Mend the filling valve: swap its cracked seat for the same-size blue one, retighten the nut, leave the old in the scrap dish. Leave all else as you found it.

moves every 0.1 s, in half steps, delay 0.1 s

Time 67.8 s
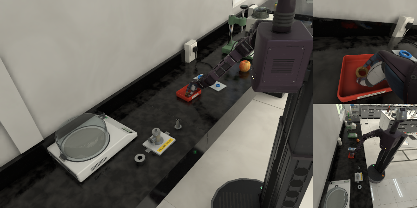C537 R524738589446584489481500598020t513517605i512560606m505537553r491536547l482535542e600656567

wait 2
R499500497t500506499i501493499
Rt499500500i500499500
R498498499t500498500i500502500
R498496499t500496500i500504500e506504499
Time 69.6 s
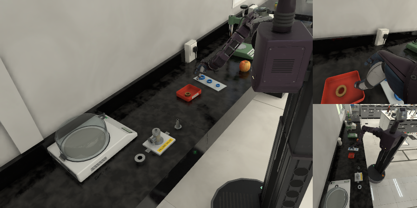C537 R541711600443582499498500600036t513506605i512573606m505537562r491534555l482534549e610626580

R563510538500518500500l500499501e548510488
R579524548502524501500e562530478
R582540550502524501500e570556464
R575552546501522503500e568576453
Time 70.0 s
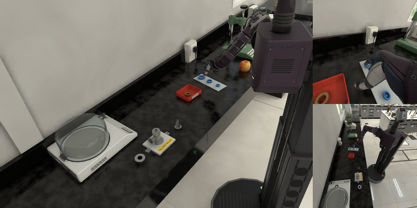C537 R555715609443582507512500599036t513506605i512573606m505537562r491534555l482533550e621630576

R560554536501516503500e557580448
R545550526502512501500e536572454
R528536515500508500500e520554465
R515524507500506500500
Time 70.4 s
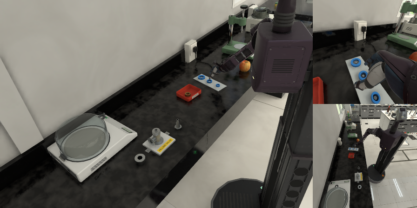C537 R565725616443581512520500598036t513506605i512573606m505537562r491534555l482533550e629644567

R506512502
R503506499e502518489
hold
hold
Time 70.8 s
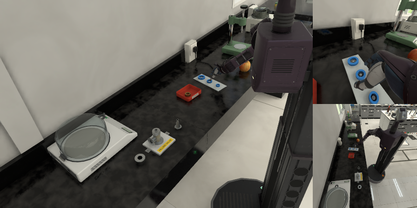C537 R566727616443581512522500598036t513506605i512573606m505537562r491534555l482533550e630647565

R498498499
hold
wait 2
R495514508t500502500i500499500e490524489
R493530519i500498500e481544481
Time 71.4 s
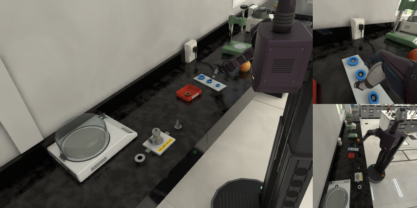C537 R566728617443581513522500598036t513506605i512573606m505537562r491534555l482533550e630648564

R490542522i500499500e474556474
R493542519t500502500i500498500e472554473
R496538510t500500499i500500499e475544477
R499530502t500502500i500498500m500500499
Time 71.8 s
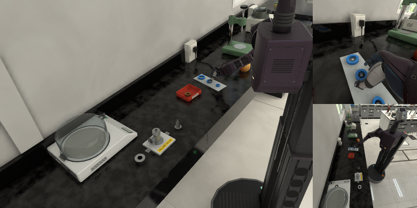C537 R565736621443581512522500598033t513508605i512570606m505537562r491534555l482533550e625658560

R499516497t500500499i500500499m500499500
Rt500499500i500501500m500499500
R498500499m500500501
Rt500507500i500493500
Rt500512500i500488500
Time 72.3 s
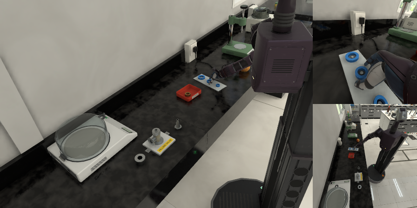C537 R565738621443581513522500598033t513508604i513571605m505536563r491534555l482533550e623660558

Rt500512500i500488500
Rt499504500i500494500
Rt500503499i501495499m500500499
Rt500507498i501491498m500500497r500500498l501500498
Rt500510498i501489498
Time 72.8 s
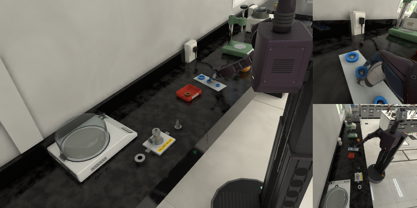C537 R565738621443581513522500598019t513517604i513561605m505537561r491534554l482533549e623660558

Rt500506499i501494499m500500497r500500497
Rt500505500i500495500m500500497l501500498
Rr500500498
Ri500495499m500500497r500500498l500500498
Rt500506499i500494499
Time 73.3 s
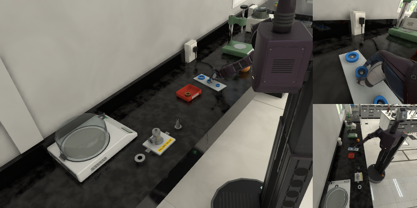C537 R565738621443581513522500598020t513517605i513561606m505537557r492534551l483533547e623660558

R498492499t500508498i500492498m500500498r500501498l500501498
R499480497t500510498i501491498m500500498r500501498
R498458499t500505499i501495499m500501498
R498436499m500501500r500501499l500501499
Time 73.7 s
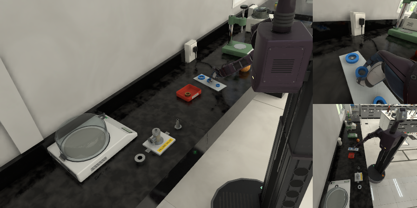C537 R565735621443581513522500598019t513517604i513561605m505537555r492534549l482534545e626657560

R494418491m500500501r500501500
R485406479e537434524
R470410457500490500500t501507499i501493499e530440519
R453428432500476500500t501508499i501492499m500500499r500500499e521452516
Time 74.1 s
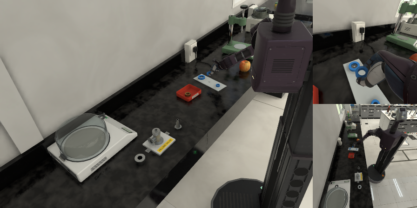C537 R562718617443581512520500598020t513517604i513561605m505537555r492535549l482535544e633645565

R442456413500466500500t501509498i501491498r500501499e509470513
R434476403500464500500t501511498i501490498m500501498r500501498l500500499e497490508
R433486400500466500500t501512498i501489498e486500508
R430490398501466503500e481506507
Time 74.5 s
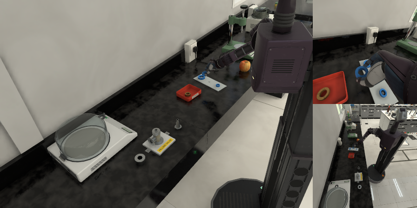C537 R550711599442582499498500600019t513517604i513561605m505538554r492536548l482535543e633641567

R431492399499466502500m500500499
R430492398500464500500
R431490399500466500500
R431492399500466500500e460520508
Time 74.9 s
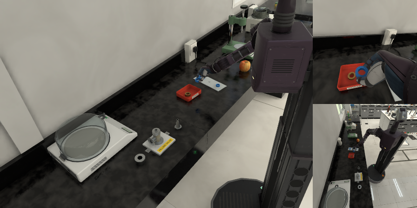C537 R537710579444581486476499597019t513518604i513561605m505538553r492536547l482535543e627644568

R431492397500464500500e455522507
R431494399500464500500e451528502
R431494399497466501500e450534497
R431496399497466501500e446540492
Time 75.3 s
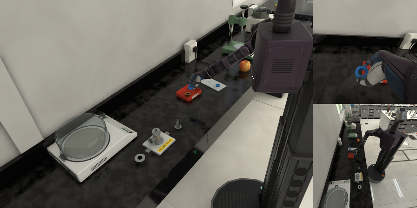C537 R524709560448581474454499589019t513518604i513561605m505538553r492536547l482535543e618650568

R434496403500468500500e444540488
R439498409500470500500
R448498425500476500500
R461500442500480500500
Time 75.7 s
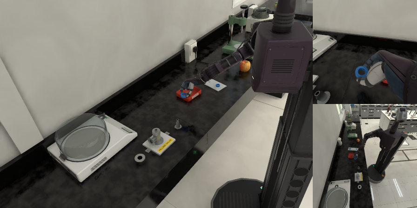C537 R512708542454581464438499578019t513518604i513561605m505538553r492536547l482535543e608658565

R474500462500486500500
R488500481t500509498i501490498
Rt500505499i501494499
Rt500503499i501495499m500500501r500500501l500500501
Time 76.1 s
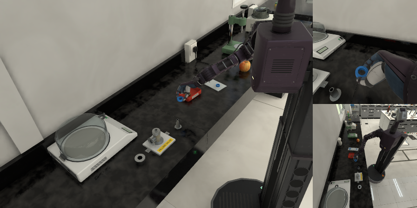C537 R509708537457581461433499574020t513517604i513561605m505538553r492536547l482535543e605660564

Rm500499502r500499502
Rt500505499i500495499m500499503 B500501500
Rl501500501 B503506500
B508517500
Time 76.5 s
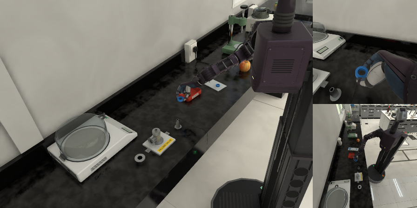C537 R509708537456581461433500574020t513516604i513561605m505537555r492535549l482535544e604660563

R496500495500500500500 B514529500
R492500490 B519540500
B523548500
B525554499
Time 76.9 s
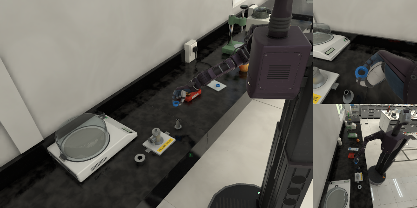C537 R498708522456581461433499574020t513516604i512561605m505537556r492535549l482535545e594660549

B527557499
B527557500
B525553500
B522547500
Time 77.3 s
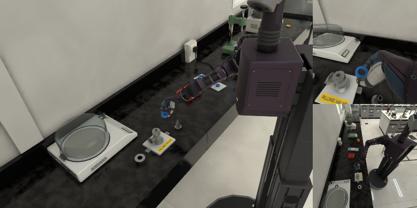C537 R482708501456581461433500574020t513516604i512561605m505537556r492535549l482535545e578660528

B518538500
B513528500
B507516500
hold
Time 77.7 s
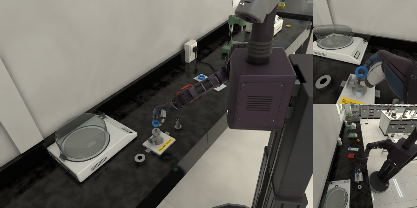C537 R474708489457581462433500574020t513516604i512561605m505537556r492535549l482535545e570660516

hold
hold
hold
hold
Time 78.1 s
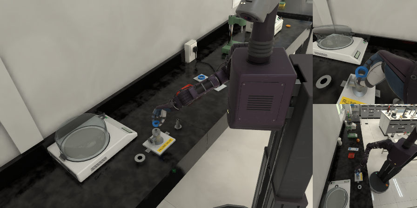C537 R475708490456581461433500574020t513516604i512561605m505537556r492535549l482535545e570660516

hold
hold
hold
R498510499
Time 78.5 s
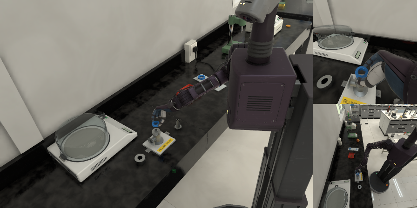C537 R475708490456581461433500574020t513516604i512561605m505537556r492535549l482535545e570660516

R496522495
R494532494
R497534498
R498528499
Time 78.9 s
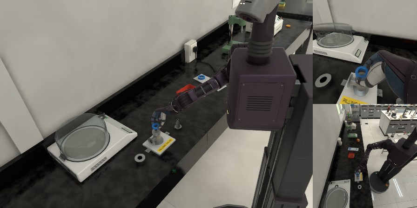C537 R474714489456581461433500574020t513516604i512561605m505537556r492535549l482535545e570663514

R501518498
R501510498
hold
R499500497
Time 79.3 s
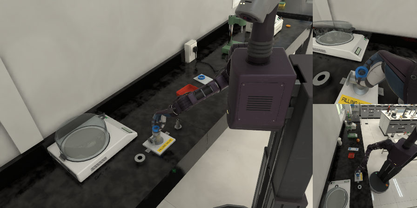C537 R474716489456581461433500574020t513516604i512561605m505537556r492535549l482535545e570664512

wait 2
R498500499
R497504501
R498506499
R498506499
R499506497
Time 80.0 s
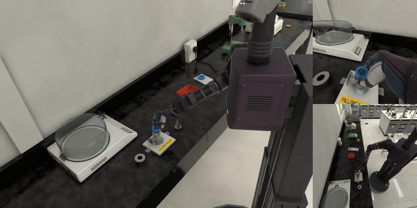C537 R474717490456581461433500574020t513516604i512561605m505537556r492535549l482535545e570665512

R499506497
R501506498
R500504500t500504500i500497500
Rt500501500i500499500
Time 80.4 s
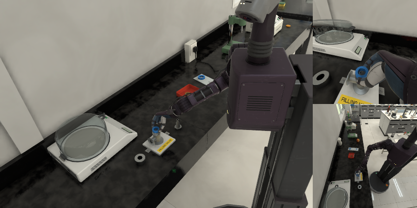C537 R474718490456581461433500574020t513516604i512561605m505537556r492535549l482535545e570665511

Rt500499500i500501500
R499502497t500497500i500503500
Rt500495500i500505500
R499500497t500494500i500506500m500500503r500499502l500500501
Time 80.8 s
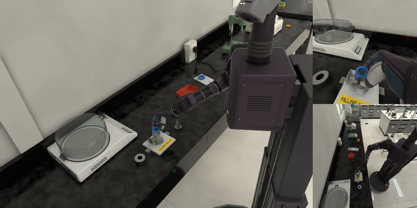C537 R474719490456581461433500574024t513514604i512564605m505537556r492535549l482535545e570666511

Rm500500505r500499504l500500502
Rm500500505l500499504
Rr500500504
Rm500500502r500500502l500499502
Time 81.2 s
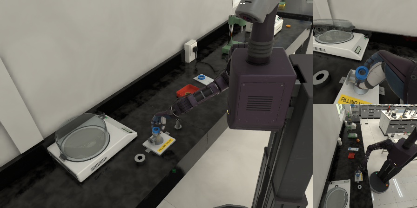C537 R474719489456581461433500574031t513509604i512569605m505537561r492534554l482534549e570666511

Rr500500502l500499502
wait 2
R502486501t500505500i501496500
R505472503t500509500i501491500m500500498r500500498l500500498
R516464508501506498500t500503500i501497500m500500501r499500500l501500500
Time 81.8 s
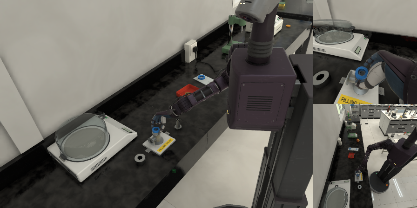C537 R474716490456581461433499574025t513513604i513565605m505537562r492534555l482533550e570664513

R528468515501514498500t500498500i500503500m500500501
R547480527501524498500r500500501l500500501e538482510
R562492540502534497500
R571502545502538494500
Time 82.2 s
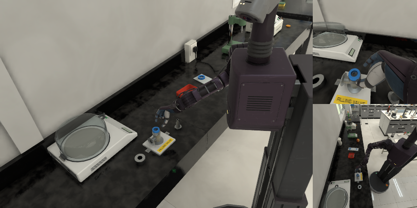C537 R482712496452582469445500583028t513511604i513567605m505537563r492534555l482533550e577661514

R571506545502538494500
R569512544502534497500
R566516542502530497500
R558520539e540478500
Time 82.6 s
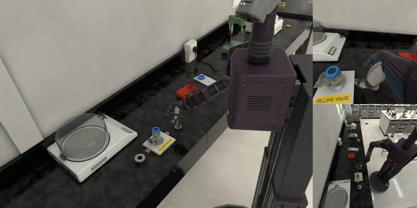C537 R496714505449584481465501594028t513511604i513568605m505537563r492534555l482533550e588659513

R550522534501508498500e533472507
R534520524e525478506
R522514514e516488501
R510508506e509494501
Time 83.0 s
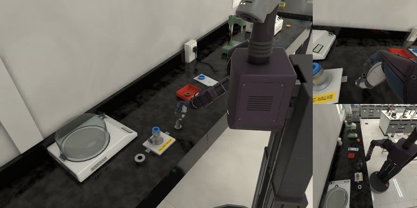C537 R504717510449584482469501595028t513511604i513568605m505537563r492534555l482533550e593654513

R503504502e504496500
Re502498501
hold
hold
hold
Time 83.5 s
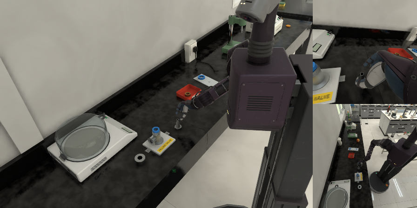C537 R504718511449584483469501595028t513511604i513568605m505537563r492534555l482533550e593654513

R496516507t500504500i500497500
R491536513t500510499i500491499m500500498r500500499l501500499
R491556513t500504500i500497500m500500499r500499500l501500500
R494562510t500510499i500491499m500500498r500500499l500500499
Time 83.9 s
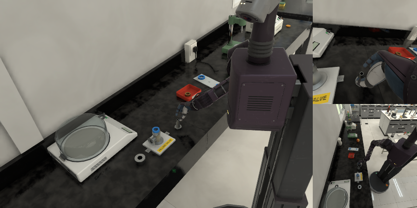C537 R503724513449584482469501595019t513518604i513562605m505537561r492534555l482533550e592658511

R497554505t500497501i500502501m500500501r500500501l500500501e491530477
R500538500i500503500e492520483
R499518497e495510492
Re499504497
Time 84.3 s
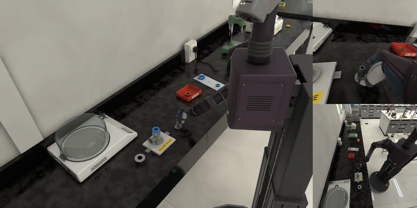C537 R503732514449584483468501595022t513516605i513564605m505537562r492534556l482533550e591662507

hold
Rt500508499i500495500
R498500499t500514499i500489500
Rt500512500i500489501
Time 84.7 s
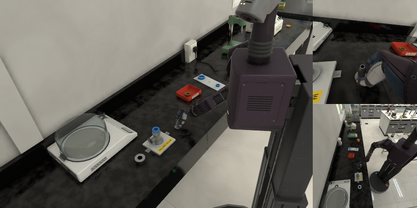C537 R503732514449584483469501595014t513521604i513560605m505537562r492534556l482533551e591662507

Rt500504500i500490500
Ri500498499
Rt500508497i501492497m500500499r500500498l500500498
Rt501516494i502487495m500500497
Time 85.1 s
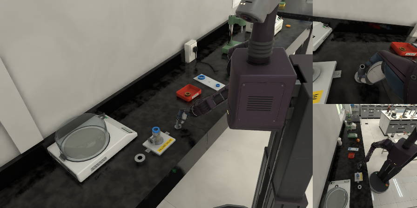C537 R503732514449584483469501595009t513524605i513555605m505537562r492534556l482533550e591663507

Rt502518494i503485495r500500497l501500498
Rt502518494i503483494m500500497l501500498
Rm500500497r500500498
Rr500500498l500500498
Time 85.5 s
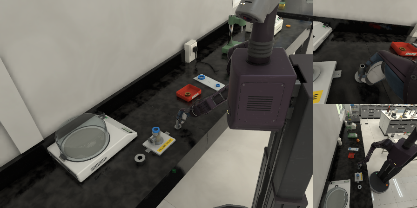C537 R503732514449584483469501595007t513526604i513554605m505537558r492534553l483533547e591663507

Rm500500497r500500498l500500498
hold
Rm500500498r500500498l500501498
R498488499m500500498r500500498
R498470499
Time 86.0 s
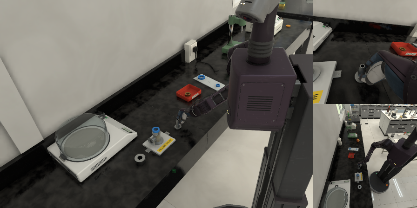C537 R503732514449584483469501595007t513526604i513554605m506537555r492534550l482533545e591662508

R500446500m500501498r500501498l500501499
R501424498e509450539
R494404494e502440546
R487392487e492438550
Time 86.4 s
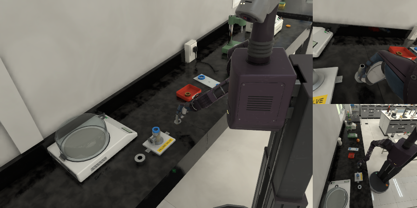C537 R503718514449584483469500595007t512526604i513554605m506538553r492534548l482534544e592654514

R469398473502492501500r499501499l500501499e477452544
R447422457502478501500e459472535
R426452441500468500500
R412476430500462500500
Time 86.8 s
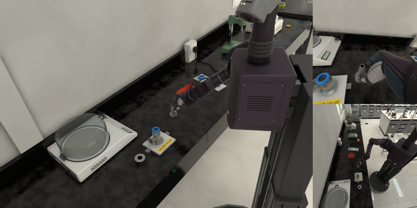C537 R494703506451584478458500591007t512526604i513554605m506538553r491535547l482535543e585648521

R410492426499462502500
R413498428499464502500
R427504439499470502500
R445514456500478500500
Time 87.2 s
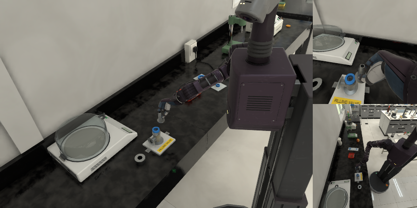C537 R478702493457584467438500579007t512526604i513554605m506538553r491535547l482535543e572657518

R466522471500486500500
R484526485
R497522493
hold
